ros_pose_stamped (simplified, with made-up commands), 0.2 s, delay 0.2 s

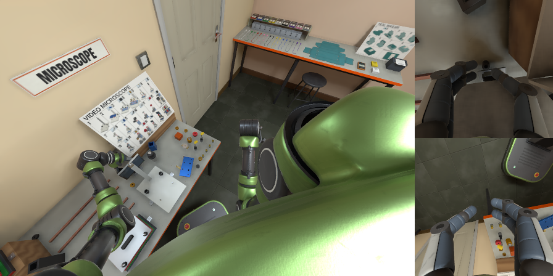R 327 -414 187, 0 0 -100, -37 93 0, 26, tips 0 -22 145, 12 21 147, -12 21 146. L 588 255 48, -6 -5 -100, 26 -96 3, 24, tips 0 21 145, 12 -20 146, -12 -20 146. Base. Camera 93 -33 879, 46 -26 -85, -49 -87 0
right_pose: {position: {x: 0.3273, y: -0.4142, z: 0.1871}, orientation: {x: -0.190, y: 0.982, z: 0.000, w: 0.000}}
right_gripper: {position: 0.0259}
right_thumb: {thumb_x: 0.0000, thumb_y: -0.0219, thumb_z: 0.1454}
right_index: {index_x: 0.0115, index_y: 0.0210, index_z: 0.1469}
right_middle: {middle_x: -0.0115, middle_y: 0.0211, middle_z: 0.1465}
left_pose: {position: {x: 0.5877, y: 0.2546, z: 0.0482}, orientation: {x: 0.991, y: 0.132, z: -0.032, w: 0.019}}
left_gripper: {position: 0.0242}
left_thumb: {thumb_x: 0.0000, thumb_y: 0.0213, thumb_z: 0.1449}
left_index: {index_x: 0.0115, index_y: -0.0198, index_z: 0.1463}
left_middle: {middle_x: -0.0115, middle_y: -0.0202, middle_z: 0.1464}
base: {forward: 0.0000, left: 0.0000, turn_left: 0.000}

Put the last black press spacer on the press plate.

right_pose: {position: {x: 0.3272, y: -0.4145, z: 0.1870}, orientation: {x: -0.190, y: 0.982, z: 0.001, w: 0.001}}
right_thumb: {thumb_x: 0.0000, thumb_y: -0.0218, thumb_z: 0.1455}
right_index: {index_x: 0.0115, index_y: 0.0217, index_z: 0.1461}
right_middle: {middle_x: -0.0115, middle_y: 0.0210, middle_z: 0.1465}
left_pose: {position: {x: 0.5895, y: 0.2479, z: 0.0403}, orientation: {x: 0.991, y: 0.132, z: -0.032, w: 0.017}}
left_thumb: {thumb_x: 0.0000, thumb_y: 0.0212, thumb_z: 0.1450}
left_index: {index_x: 0.0115, index_y: -0.0200, index_z: 0.1463}
left_middle: {middle_x: -0.0115, middle_y: -0.0199, middle_z: 0.1466}
base: {forward: -0.0002, left: 0.0000, turn_left: 0.000}
